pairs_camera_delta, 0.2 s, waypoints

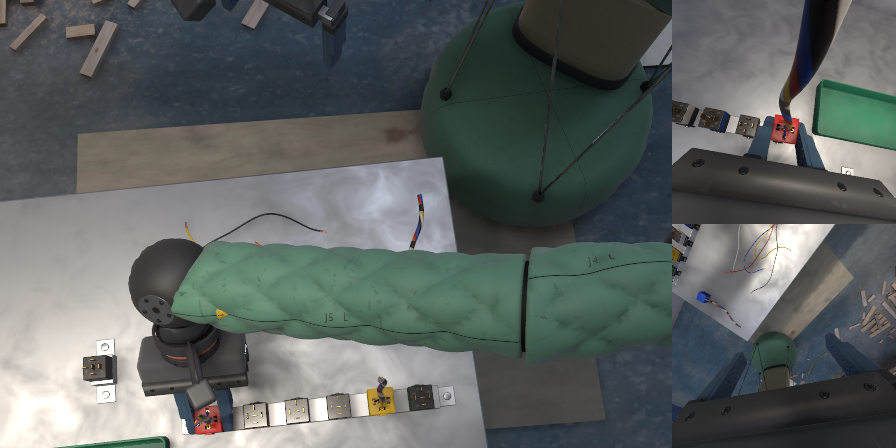R -55 -198 736, 1 28 96, -85 -51 15, 110. L -146 226 859, 7 81 59, -99 10 -2, 29. Camera 961, -1 -28 -96

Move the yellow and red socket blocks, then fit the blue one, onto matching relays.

R: position x=-1 y=-1 z=+1 | L: position x=+0 y=+1 z=+4 rotation rx=+0.0 ry=+0.1 rz=+0.0 grip=-29
